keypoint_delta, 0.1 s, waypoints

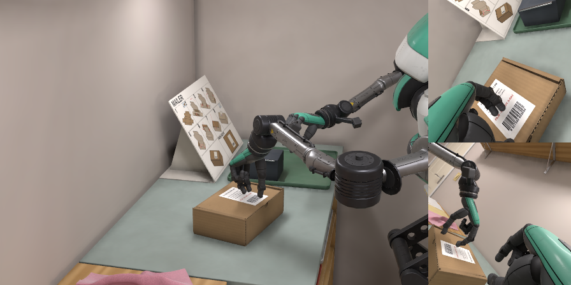R 215 563 1717, -60 71 -38, -60 -71 -38, 10, tips 15 29 124, 15 64 125, 7 44 74, -10 40 66, -21 39 59. L 97 630 1536, 7 99 -8, 57 -11 -81, 43, tips 15 -18 124, 24 -76 125, 6 -76 125, -10 -40 66, -22 -39 59. Base. Camera 736, 0 31 95, 100 1 0

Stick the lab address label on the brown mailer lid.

R500499499498497500503504503t500500500i500500500m500500499r500501499l500500500 L466505545501500496495500504t500500500i500500501m500500500r500500500l500500499 B500500500
